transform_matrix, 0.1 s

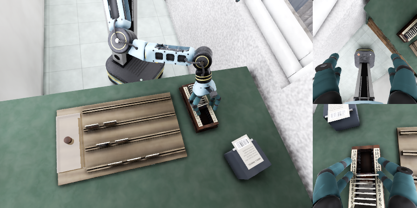R 631 -387 76, 50 -29 -81, -64 -76 -12, 56, tips 19 -36 131, 19 36 131, -19 37 131, -19 -37 131. L 494 -4 336, 0 0 -100, 0 -100 0, 112, tips 19 66 131, 19 -66 131, -19 -66 131, -19 66 131. Base. Camera 556 -771 759, -14 38 -92, 84 54 10
right matrix: 0.578 -0.643 0.503 0.631 -0.585 -0.756 -0.295 -0.387 0.569 -0.123 -0.813 0.076; gripper: 0.056; thumb: 0.019 -0.036 0.131; index: 0.019 0.036 0.131; middle: -0.019 0.037 0.131; ring: -0.019 -0.037 0.131
left matrix: 1.000 0.000 -0.003 0.494 0.000 -1.000 0.002 -0.004 -0.003 -0.002 -1.000 0.336; gripper: 0.112; thumb: 0.019 0.066 0.131; index: 0.019 -0.066 0.131; middle: -0.019 -0.066 0.131; ring: -0.019 0.066 0.131
base: 0.000 0.000 0.000

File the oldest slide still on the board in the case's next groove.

right matrix: 0.525 -0.624 0.578 0.629 -0.646 -0.735 -0.206 -0.389 0.554 -0.265 -0.789 0.080; index: 0.019 0.037 0.131; middle: -0.019 0.036 0.131; ring: -0.019 -0.037 0.130
left matrix: 1.000 0.000 -0.001 0.494 0.000 -1.000 0.001 -0.004 -0.001 -0.001 -1.000 0.335
